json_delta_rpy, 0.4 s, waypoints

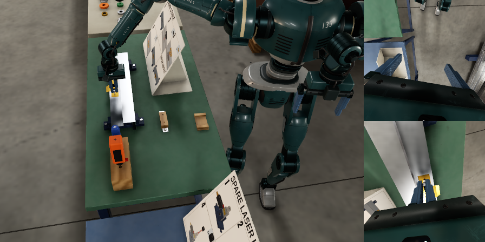R 75 -719 81, 0 -1 -100, 25 -97 1, 8. L 442 -9 394, 0 0 -100, 0 100 0, 110. Base. Camera 1143 -354 1070, -68 -4 -74, -8 100 2

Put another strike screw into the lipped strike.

{"right": {"position": {"x": -0.4, "y": 1.2, "z": -10.7}, "grip": 0.00}, "left": {"position": {"x": 0.1, "y": 0.0, "z": -0.3}}, "base": {"forward": 0.1, "left": 0.1, "turn_left": 0.0}}
